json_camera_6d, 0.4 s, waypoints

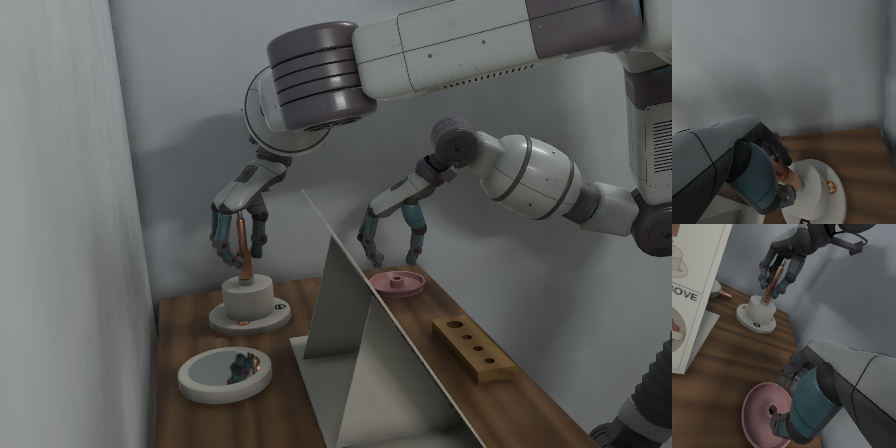R 115 63 1415, 5 95 30, -98 -1 21, 44, tips 21 26 153, 34 90 155, 9 90 154. L -164 52 1295, 7 95 30, 70 -26 66, 29, tips 21 -33 153, 34 -83 155, 9 -83 154. Base. Camera 551, -6 -95 -29
{"right": {"position": [0.115, 0.063, 1.415], "rotation": [-0.200, 0.303, -0.932, -0.978, -0.010, 0.207], "gripper": 0.044, "thumb": [0.021, 0.026, 0.153], "index": [0.034, 0.090, 0.155], "middle": [0.009, 0.090, 0.154]}, "left": {"position": [-0.164, 0.052, 1.295], "rotation": [-0.712, -0.167, 0.682, 0.699, -0.265, 0.664], "gripper": 0.029, "thumb": [0.021, -0.033, 0.153], "index": [0.034, -0.083, 0.155], "middle": [0.009, -0.083, 0.154]}, "base": [0.000, 0.000, 0.000]}

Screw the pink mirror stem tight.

{"right": {"position": [0.114, 0.062, 1.415], "rotation": [-0.200, 0.302, -0.932, -0.978, -0.011, 0.206], "gripper": 0.044, "thumb": [0.021, 0.026, 0.153], "index": [0.034, 0.091, 0.154], "middle": [0.009, 0.091, 0.154]}, "left": {"position": [-0.164, 0.050, 1.296], "rotation": [-0.977, -0.003, 0.213, 0.205, -0.295, 0.933], "gripper": 0.029, "thumb": [0.021, -0.033, 0.153], "index": [0.034, -0.083, 0.155], "middle": [0.009, -0.083, 0.154]}, "base": [0.000, 0.000, 0.000]}
